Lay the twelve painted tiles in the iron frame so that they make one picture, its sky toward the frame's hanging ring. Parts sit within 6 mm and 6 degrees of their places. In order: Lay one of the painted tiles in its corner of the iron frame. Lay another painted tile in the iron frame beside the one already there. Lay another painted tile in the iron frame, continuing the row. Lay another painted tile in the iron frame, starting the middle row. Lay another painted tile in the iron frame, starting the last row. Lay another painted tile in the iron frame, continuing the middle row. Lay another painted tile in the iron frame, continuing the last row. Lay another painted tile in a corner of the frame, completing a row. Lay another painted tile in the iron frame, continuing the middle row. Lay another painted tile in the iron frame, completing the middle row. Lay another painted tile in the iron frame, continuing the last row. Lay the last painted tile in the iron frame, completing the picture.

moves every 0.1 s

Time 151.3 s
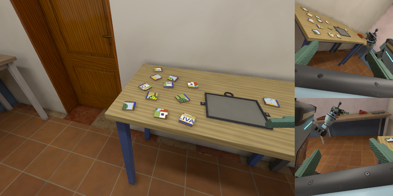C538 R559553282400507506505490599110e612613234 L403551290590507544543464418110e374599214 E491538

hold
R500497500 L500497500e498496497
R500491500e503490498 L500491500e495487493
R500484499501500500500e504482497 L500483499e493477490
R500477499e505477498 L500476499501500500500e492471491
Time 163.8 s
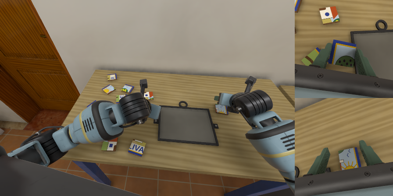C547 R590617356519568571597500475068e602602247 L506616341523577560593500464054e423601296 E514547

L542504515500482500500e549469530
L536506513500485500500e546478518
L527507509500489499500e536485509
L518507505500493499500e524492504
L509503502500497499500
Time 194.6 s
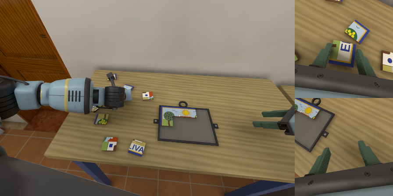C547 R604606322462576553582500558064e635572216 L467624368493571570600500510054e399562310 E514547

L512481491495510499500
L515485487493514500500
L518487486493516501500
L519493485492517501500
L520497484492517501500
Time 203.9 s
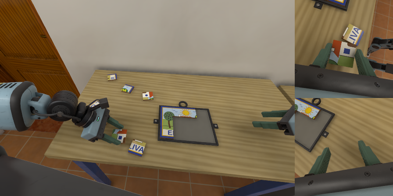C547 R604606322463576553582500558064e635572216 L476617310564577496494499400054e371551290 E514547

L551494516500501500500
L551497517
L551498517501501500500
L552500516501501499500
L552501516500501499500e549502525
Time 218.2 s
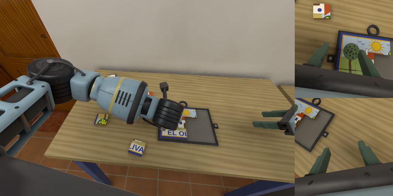C547 R604606322462576553582500558064e635572216 L515616340509576564598504481068e439557319 E514547

L463499541503504498500e452492500
L462500541503504498500e453495497
L462499541504505498500e456494494
L462499541503505498500
L462500540503504498500
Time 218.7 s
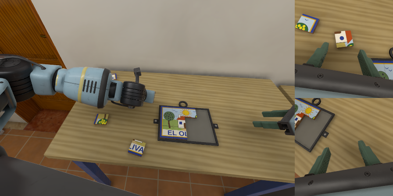C547 R604606321462576553582500558064e635572216 L495615362518572567596502473068e414553316 E514547

L462501541503504499500
L463503541503505499500e472496490
L465505539503504498500e476497490
L466506536502504498500e481500491
L473508528502503499500e488502494
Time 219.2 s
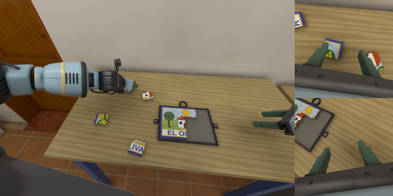C547 R604606322462576553582500558064e635572216 L476618383525568569594501465068e399553311 E514547

L481508520502502499500
L490506511
hold
L500500500
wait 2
L501504501
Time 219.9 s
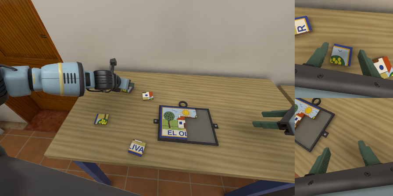C547 R604606322462576553582500558064e635572216 L472620387526567569593500464068e398554310 E514547

L502510502500501500500
L502513502
L502514503500501499500
L501512502
L500510501
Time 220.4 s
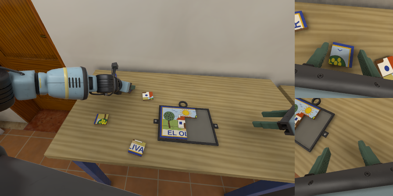C547 R604606322462576553582500558064e635572216 L473626388528567569593499463068e400557311 E514547

L500508500
L500505500
hold
hold
L500500500500500500480
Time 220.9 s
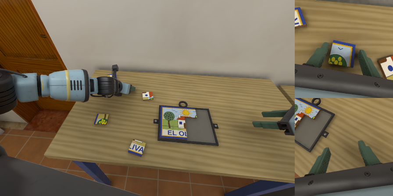C547 R604606322462576553582500558064e635572216 L473629388528567569593499463068e400559311 E514547

hold
hold
hold
hold
L500495499
L501488499500500500490e499490501
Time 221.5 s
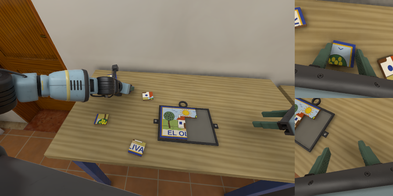C547 R604606322462576553582500558064e635572216 L473628388528567569593499463054e400559311 E514547

L507481497
L515478493500499500500
L527481487500497500500
L538482482500497500500e521496510
L545488478500496500500e527498511
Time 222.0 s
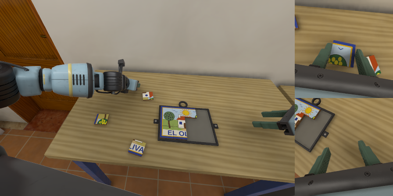C547 R604606322462576553582500558064e635572216 L484618383526567570594499466054e404554313 E514547

L548490477500496500500e535501512
L549494476500496500500e540503511
L550498475500496500500e543505509
L550500475500496500500e546507506
L550500476500496500500e548507504
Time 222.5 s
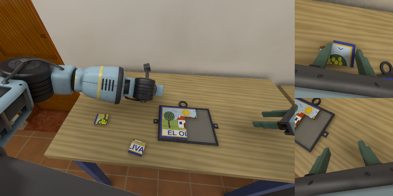C547 R604606322462576553582500558064e635572216 L511616369520567571596500473054e426556318 E514547

L549500476500495500500e550507501
L549501475500496500500e552507498
L550499475501496500500e552506493
L549501475500496500500e553507489
L550503475500496499500e554508485
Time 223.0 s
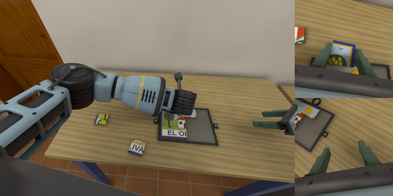C547 R604606322463576553582500558064e635572216 L537616356514567573598500481054e454560316 E514547

L549506476500496500500e554509481
L546507477500496500500e551509477
L542508478500496500500e548509473
L534508482e538507475
L524509487500498500500
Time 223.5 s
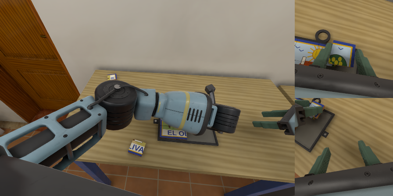C547 R604606322462576553582500558064e635572216 L561620344509567574599500488054e480565303 E514547

L513505494
hold
L500500500
hold
hold
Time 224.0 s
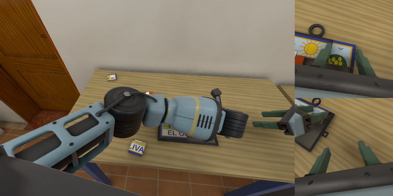C547 R604607322462576553582500558064e635572216 L564621342508567574599500490054e485566300 E514547

L501503500
L501507501501501499500
L500508501
L499507501
L499506501
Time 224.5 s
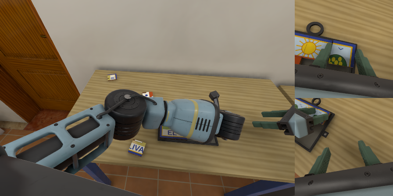C547 R604607322462576553582500558064e635572216 L564625343509566574599499489054e484568299 E514547

L499505501
L499503501
L499501501501500501500
hold
hold
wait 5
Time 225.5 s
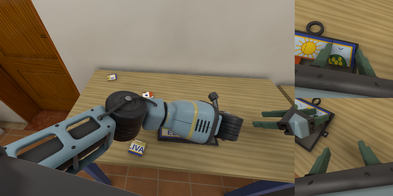C547 R604607322462576553582500558064e635572216 L564626343508566575599500489054e485568299 E514547

L500500500500500500510
hold
hold
hold
L500497500
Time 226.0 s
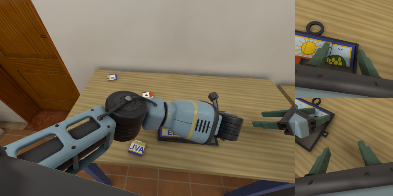C547 R604607322462576553582500558064e635572216 L564626343509566575599500489064e485568299 E514547

L500490500
L498484501499502500500
L494481503497504500500
L488482507495507501504
L483486509493511501500
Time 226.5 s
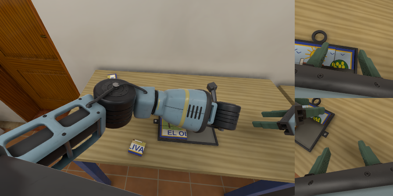C547 R604607322462576553582500558064e635572216 L560617345514570570598500480068e478563305 E514547

L479492511492513502500
L477497512491515502500
L476499512491516503500
L475501512492516503500
L476501512494516503500
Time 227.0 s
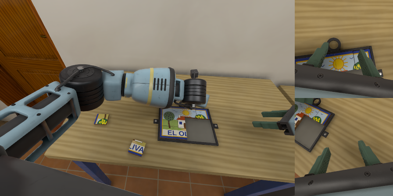C547 R604607322462576553582500558064e635572216 L547616351528580552589500453068e458560315 E514547

L475500512495515503500
L475500512496515503500
L475501511496516502500
L475501511497516502500e470494504
L475500512499516501500e471494503
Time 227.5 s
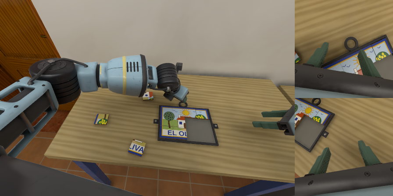C547 R604606322462576553582500558064e635572216 L534616358538585537571500430068e441557318 E514547

L476500511500516500500
L475500511501516499500
L474500511502516498500
L474500511503516497500
L475500511503516495500
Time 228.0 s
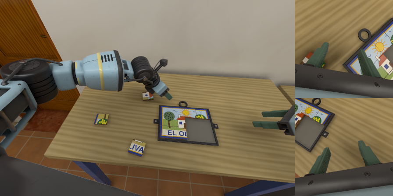C547 R604606322462576553582500558064e635572216 L520616364551582527547500412068e424557318 E514547

L474500511503516494500
L474501511503516494500
L474503511503516493500
L475506510502516492500
L476508510502515492500
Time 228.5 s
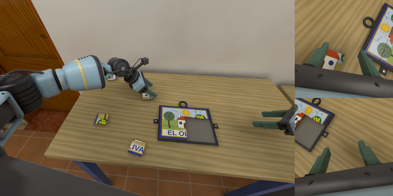C547 R604606322462576553582500558064e635572216 L507618370567573513520499402068e412564314 E514547

L480509508502512493500
L485509506501509495500
L492506503501506496500
L497502501
hold
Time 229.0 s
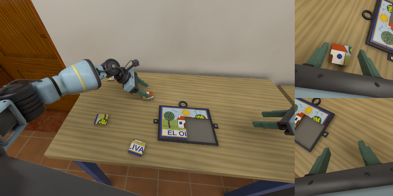C547 R604606322462576553582500558064e635572216 L501621372574567506508500400068e410571311 E514547

hold
hold
L502505501500500501500
L503510501500501501500
L503513501
L503513501
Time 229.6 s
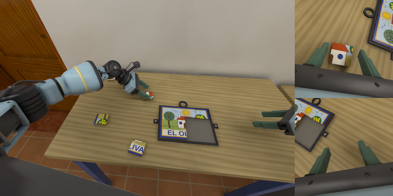C547 R604606322462576553582500558064e635572216 L502624372573568505507500400068e412572312 E514547

L502511500
L501509500
L500506500
L500503500
L500501500
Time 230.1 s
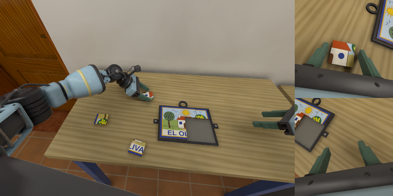C547 R604606322462576553582500558064e635572216 L502628373573568505507500400068e414574311 E514547

hold
hold
hold
L500500500500500500480
hold
hold
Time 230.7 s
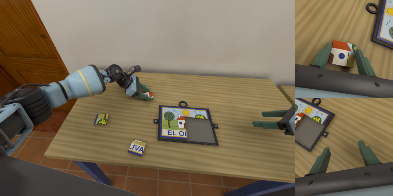C547 R604606322462576553582500558064e635572216 L502628373573568505507500400054e414575311 E514547

hold
L500496500
L500490500500500500491
L503483499500499500500
L506480496500495501500
L511479491500491501500
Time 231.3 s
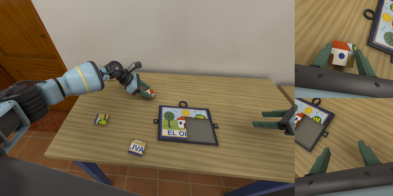C547 R604606322462576553582500558064e635572216 L504622372573568508510500401054e412571312 E514547

L516482487500487500500
L518487484500485499500e491479503
L519492484500485499500e496483503
L518495484500485500500e502491503
L519498484499484500500e506499503
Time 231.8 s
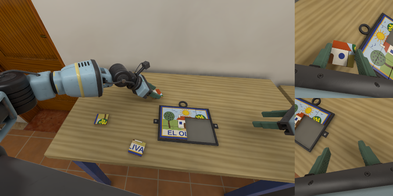C547 R604606322462576553582500558064e635572216 L513616363568568526536500407054e408563313 E514547

L519498484499484500500
L520500483500483500500
L522500482500481499500
L522500481500480499500
L523500481500480500500
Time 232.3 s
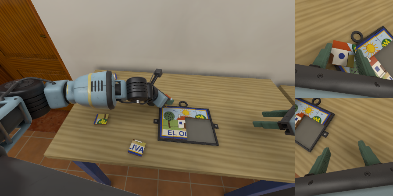C547 R604606321462576553582500558064e635572216 L524616353556568546564500423054e417570314 E514547

L523500481501480500500
L523500480501480500500
L522500480500480500500
L522501480500480500500e546507496
L523503480500480500500e549497497
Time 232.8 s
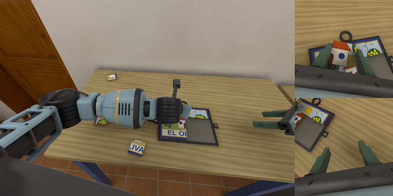C547 R604606321462576553582500558064e635572216 L536616343535568564588500452054e439578312 E514547

L523505480500481500500e551489497
L521507480500481500500e550487495
L520508480500482500500e549486492
L517509483500485500500e542488490
L512508488500489500500e531490491
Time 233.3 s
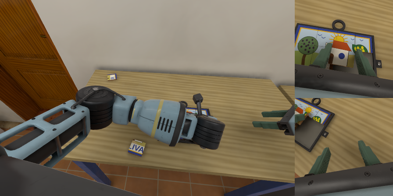C547 R604606322462576553582500558064e635572216 L547620332512568573599500483054e465572309 E514547

L507506493500493500500e519493494
Le508496498
hold
hold
hold
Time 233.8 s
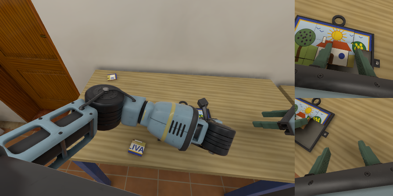C547 R604606321462576553582500558064e635572216 L549621331507568573599501490054e470570307 E514547

L501504499
L501507499499501500500e501497500
L500508499e501494501
L500506500e502494501
L500506500e502496501
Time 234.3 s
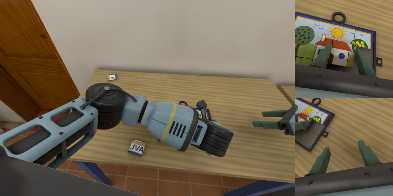C547 R604606322462576553582500558064e635572216 L549624330508568573599501489054e471569307 E514547

L499504501e502495501
L499503502500500503500e505493500
L499502503500500505500e508492498
L499502502501500505500
L499500502501500504500
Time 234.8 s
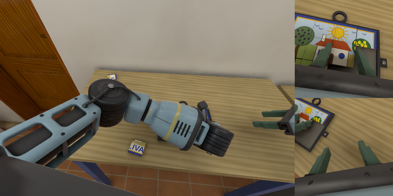C547 R604606322462576553582500558064e635572216 L548626331504568573599506489054e474566307 E514547

hold
L499500501
hold
hold
L499500501500500500510
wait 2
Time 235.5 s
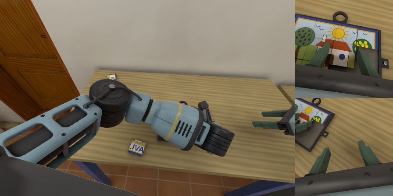C547 R604606322462576553582500558064e635572216 L548626332503568573599508489064e474566307 E514547

hold
L500496500
L500490500
L497484500500498500500
L490480500499495500500
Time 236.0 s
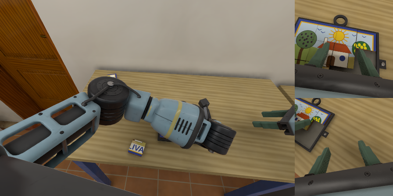C547 R604606322462576553582500558064e635572216 L548622332502568573599508490064e474564308 E514547

L481481501499492500504e492485508
L473485502499488499500e490481509
L466490502498484499500e488482509
L461496502497482499500e487485508
L459500502498481499500e485488508
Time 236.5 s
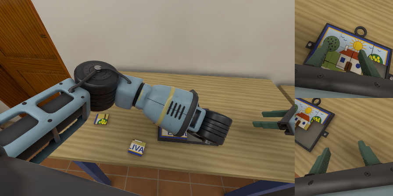C547 R604606322462576553582500558064e635572216 L532616333486571569599507514068e467555312 E514547

L460500502498481499500e485486507
L460501502498481499500e485483507
L460499502498480498500e486479506
L459501501498480498500e481484507
L459499502498481498500e477490507
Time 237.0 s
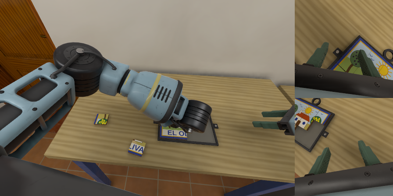C547 R604606322462576553582500558064e635572216 L510615334465573558588504548068e459546316 E514547

L459501501498482498500e477490506
L460499502499481498500e476490505
L460500501498481498500e474496504
L460501501498481498500
L460500502499481498500
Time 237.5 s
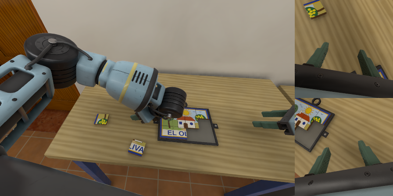C547 R604606322462576553582500558064e635572216 L488616335450577541566503575068e444543319 E514547

L459501501499481498500
L460501501500481497500
L460503501500481498500
L459505501500481498500
L460506501500481498500
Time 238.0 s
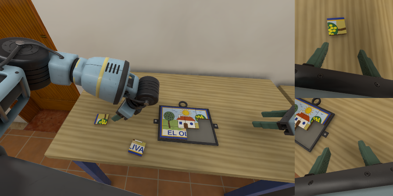C547 R604607322462576553582500558064e635572216 L466617336442579521535501594068e425545319 E514547

L462507501500482497500e468501495
L464508501500483498500
L469509501500486498500
L477509501500489499500
L487506500500493499500
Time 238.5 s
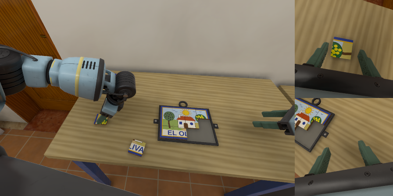C547 R604606322462576553582500558064e635572216 L448621337442581504507500600068e411547316 E514547

L495503500
hold
hold
L498504499
L497508499501501501500
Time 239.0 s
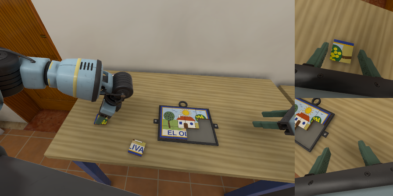C547 R604606322462576553582500558064e635572216 L446623336442582503505500600068e409548316 E514547

L496510499
L497510499500501500500
L498509500
L499507500
L500505500
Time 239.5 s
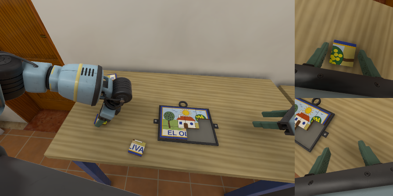C547 R604606322462576553582500558064e635572216 L445628336442581504506500600068e409550315 E514547

L500503500
hold
hold
L500500500500500500480
hold
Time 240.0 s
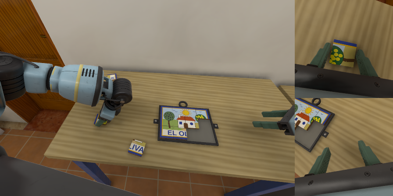C547 R604606322462576553582500558064e635572216 L445628336442581504506500600055e409551315 E514547

hold
hold
L500499500
L500493500500500500491
L501486500
L504482500500503499500
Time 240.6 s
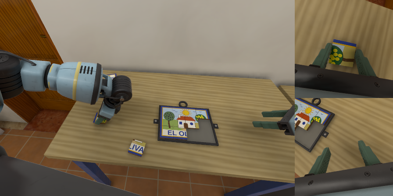C547 R604606322462576553582500558064e635572216 L446624336442581504507500600054e409549315 E514547

L508480500500507499500
L514480500500511498500
L519484499499514496500e503487501
L522490500499517495500
L523494500499518496500
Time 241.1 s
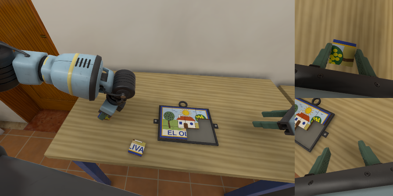C547 R604606322462576553582500558064e635572216 L455617336450585517531500595054e410543316 E514547

L523498500498518496500
L524499500498519496500
L524500500498519496500
L525500500498519496500
L525501500497519496500
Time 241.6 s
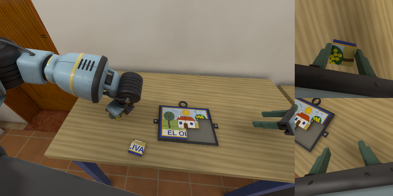C547 R604606322462576553582500558064e635572216 L468616336465589528562500578054e413543317 E514547

L524501499497519497500e508496502
L524500499497518497500
L525499500498518497500
L525500500498519498500
L524500499498519499500
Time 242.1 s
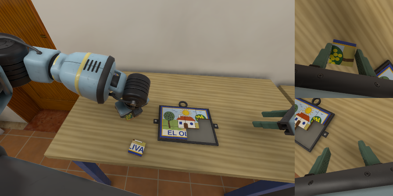C547 R604606322462576553582500558064e635572216 L481617335480592533586500552054e418542318 E514547

L525500499497518499500
L525500499497518499500
L525500499498519499500
L525500499499519499500e511497502
L525500499499518499500e512497502
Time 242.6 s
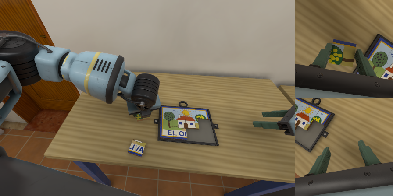C547 R604606321462576553582500558064e635572216 L495616334493594534598500519054e424541319 E514547

L525500499499518500500e512498501
L525499499499519500500
L525499499499519500500
L525501498500518500500
L525499498501518500500
